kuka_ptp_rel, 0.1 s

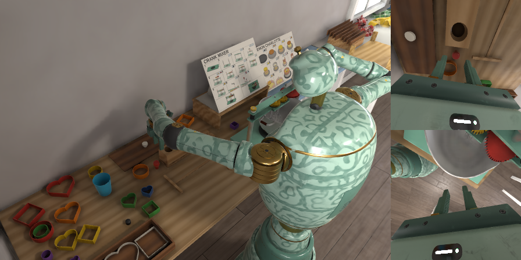R joints 109 103 -84 136 -126 133 -60, 256 -418 1119, -1 1 -100, 71 -71 -1, 31. L joints 95 27 -109 54 -106 89 -95, 608 270 959, 0 1 -100, -100 8 0, 42. Torso joints 373. Base. Camera -296 837 1943, 57 -50 -65, -66 -75 0

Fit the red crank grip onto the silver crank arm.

R: PTP_REL {A1 0.01, A2 0.09, A3 0.02, A4 0.03, A5 0.00, A6 0.01, A7 -0.06}
L: PTP_REL {A1 0.06, A2 0.11, A3 -0.01, A4 0.24, A5 -0.04, A6 -0.01, A7 0.13}
SET_base({forward 1.6, left 9.4, turn_left -0.01})
